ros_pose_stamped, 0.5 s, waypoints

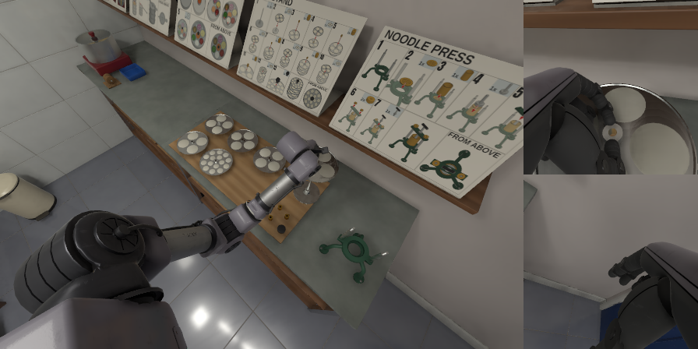R 523 -318 283, 0 -13 -99, 99 -11 1, 96, tips 15 -12 123, 26 105 124, 5 106 125, -16 106 122, -40 102 103. L 618 320 242, 28 -36 -89, -69 -72 7, 7, tips 15 -30 108, 22 -60 110, 5 -45 63, -12 -43 55, -28 -41 51. Base. Head 56 57. Camera 199 58 850, 30 46 -84, 83 -55 0
right_pose: {position: {x: 0.5231, y: -0.3181, z: 0.2834}, orientation: {x: 0.745, y: 0.664, z: -0.043, w: 0.047}}
right_gripper: {position: 0.0960}
right_thumb: {thumb_x: 0.0150, thumb_y: -0.0121, thumb_z: 0.1231}
right_index: {index_x: 0.0259, index_y: 0.1054, index_z: 0.1244}
right_middle: {middle_x: 0.0050, middle_y: 0.1063, middle_z: 0.1253}
right_ring: {ring_x: -0.0161, ring_y: 0.1062, ring_z: 0.1217}
right_little: {little_x: -0.0397, little_y: 0.1020, little_z: 0.1032}
left_pose: {position: {x: 0.6178, y: 0.3203, z: 0.2418}, orientation: {x: 0.905, y: -0.354, z: 0.203, w: 0.117}}
left_gripper: {position: 0.0072}
left_thumb: {thumb_x: 0.0152, thumb_y: -0.0301, thumb_z: 0.1078}
left_index: {index_x: 0.0220, index_y: -0.0599, index_z: 0.1097}
left_middle: {middle_x: 0.0050, middle_y: -0.0446, middle_z: 0.0630}
left_ring: {ring_x: -0.0118, ring_y: -0.0433, ring_z: 0.0555}
left_little: {little_x: -0.0278, little_y: -0.0405, little_z: 0.0511}
base: {forward: 0.0000, left: 0.0000, turn_left: 0.000}
head: {pan: 0.984, tilt: 0.992}

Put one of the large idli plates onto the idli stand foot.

right_pose: {position: {x: 0.5229, y: -0.3176, z: 0.2832}, orientation: {x: 0.745, y: 0.664, z: -0.042, w: 0.046}}
right_thumb: {thumb_x: 0.0150, thumb_y: -0.0120, thumb_z: 0.1231}
left_pose: {position: {x: 0.6242, y: 0.3147, z: 0.0999}, orientation: {x: 0.905, y: -0.355, z: 0.202, w: 0.118}}
left_gripper: {position: 0.0000}
left_thumb: {thumb_x: 0.0181, thumb_y: -0.0380, thumb_z: 0.1048}
left_index: {index_x: 0.0211, index_y: -0.0514, index_z: 0.1050}
left_middle: {middle_x: 0.0050, middle_y: -0.0442, middle_z: 0.0630}
left_ring: {ring_x: -0.0117, ring_y: -0.0434, ring_z: 0.0554}
left_little: {little_x: -0.0275, little_y: -0.0402, little_z: 0.0511}
